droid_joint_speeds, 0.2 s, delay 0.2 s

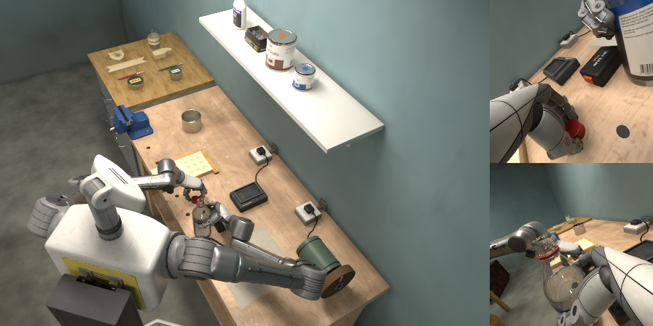R joints 20 65 -66 124 0 -12 114, 456 -110 131, -14 81 -57, 98 17 0, 73, tips 12 7 134, 25 98 136, 6 95 135, -11 93 131. L joints 44 27 -62 91 51 -51 -1, 615 -19 20, 0 0 -100, -41 91 0, 31, tips 14 -25 135, 26 -72 136, 7 -71 135, -11 -43 71. Torso joints 884. Camera -466 -483 1566, 65 14 -74, 25 -97 3

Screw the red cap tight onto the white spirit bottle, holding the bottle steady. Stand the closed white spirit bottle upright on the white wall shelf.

[0.01, 0.01, 0.00, 0.01, 0.01, -0.01, 0.01, 0.30, 0.000, 0.000, 0.000, 0.000, -0.009, 0.000, 0.000, 0.000, 0.000, 0.000, 0.000, 0.000, 0.03, 0.08, 0.16, 0.48, -0.44, -0.45, 0.89, 0.89, 0.002, -0.054, -0.022, -0.005, 0.025, -0.010, 0.000, 0.030, -0.015, 0.000, 0.000, -0.005, -0.006]
